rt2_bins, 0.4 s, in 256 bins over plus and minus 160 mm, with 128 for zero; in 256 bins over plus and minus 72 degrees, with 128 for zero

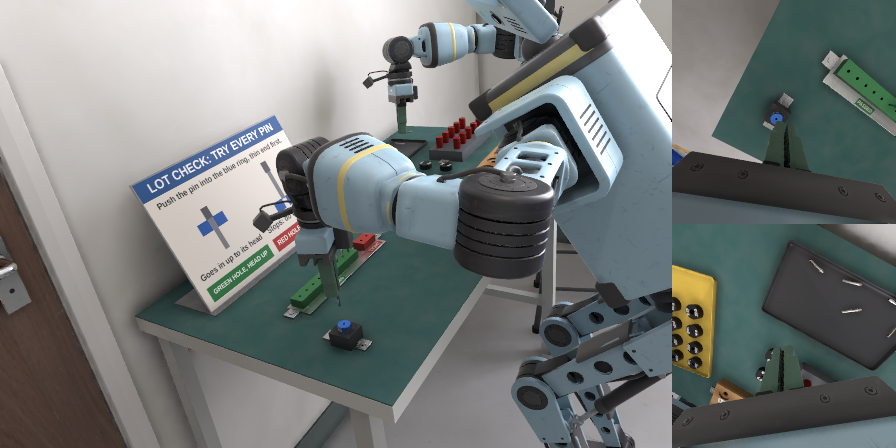R 575 -208 108, -5 19 -98, 65 -74 -17, 4. L 325 515 99, 0 0 -100, 36 -93 0, 3. Base. Camera -161 1093 575, 56 -71 -44, -82 -55 -16

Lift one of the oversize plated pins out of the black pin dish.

0 98 172 142 135 155 69 255 183 73 131 128 128 137 254 128 128 128
